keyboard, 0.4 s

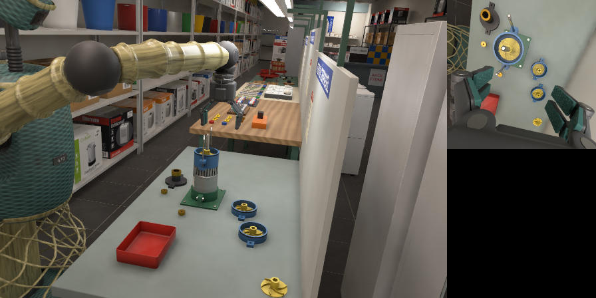R 13 307 1166, 1 100 0, 98 -1 -20, 104. Base. Camera 1359, 2 32 95, 100 -7 0

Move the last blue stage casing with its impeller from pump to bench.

> a38 f34 w57
